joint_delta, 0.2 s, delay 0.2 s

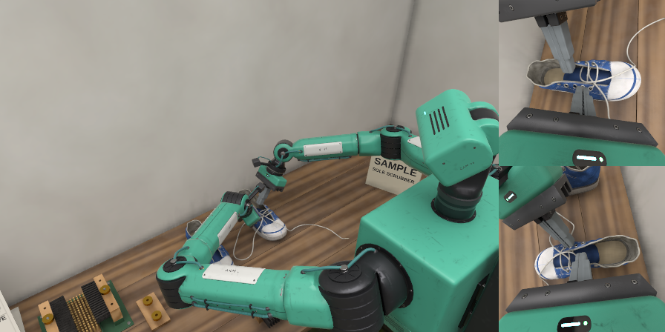R joints 76 21 -89 69 -79 59 -48, 705 -10 96, 2 51 -86, 100 -2 1, 0. L joints 69 32 -87 88 -103 42 -44, 679 38 73, 30 -56 -78, -93 2 -37, 1. Torso joints 639. Base. Camera -200 650 1073, 67 -46 -59, -58 -81 -3

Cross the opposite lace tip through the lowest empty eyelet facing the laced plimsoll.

R540424428440439572560501 L500499500499499500501499 B500500500
